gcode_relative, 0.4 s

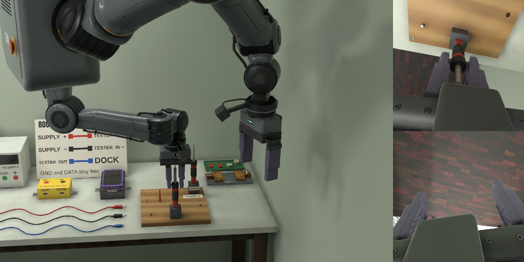R 350 -404 410, 0 0 -100, 0 -100 0, 94. L 375 107 133, 0 0 -100, 95 -32 0, 28. Base. Camera -292 -1397 948, 41 84 -36, 90 -44 0

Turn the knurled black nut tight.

T2 G91 G1 X-0.6 Y-0.1 Z0.3 A-0.3 B0.0 C30.4 S15.7
